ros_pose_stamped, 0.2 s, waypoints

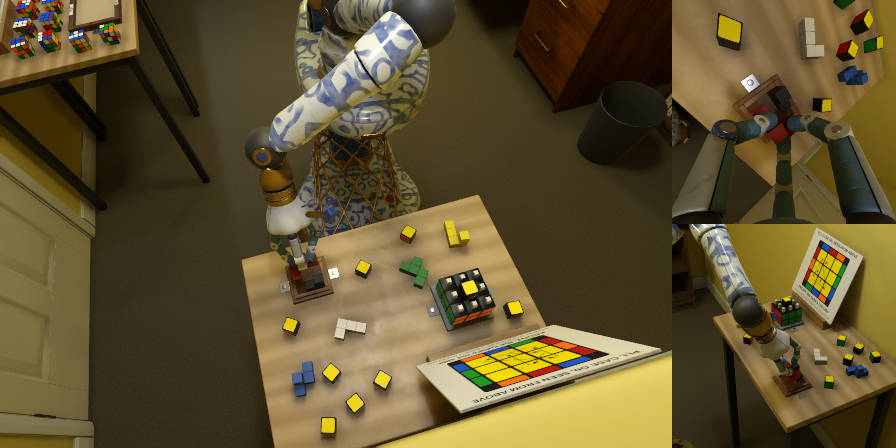R 549 -153 85, 48 10 -87, 57 -79 23, 17, tips 0 -17 146, 11 7 144, -16 9 147. Camera 899 -56 879, -47 -2 -88, 9 99 -7
pose: {position: {x: 0.5492, y: -0.1527, z: 0.0846}, orientation: {x: 0.912, y: 0.321, z: 0.252, w: 0.037}}
gripper: {position: 0.0166}
thumb: {thumb_x: 0.0000, thumb_y: -0.0172, thumb_z: 0.1465}
index: {index_x: 0.0109, index_y: 0.0067, index_z: 0.1437}
middle: {middle_x: -0.0165, middle_y: 0.0094, middle_z: 0.1467}

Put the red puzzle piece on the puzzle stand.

pose: {position: {x: 0.5495, y: -0.1525, z: 0.0787}, orientation: {x: 0.910, y: 0.328, z: 0.250, w: 0.045}}
gripper: {position: 0.0017}
thumb: {thumb_x: 0.0000, thumb_y: -0.0127, thumb_z: 0.1447}
index: {index_x: 0.0106, index_y: 0.0066, index_z: 0.1436}
middle: {middle_x: -0.0115, middle_y: 0.0044, middle_z: 0.1437}
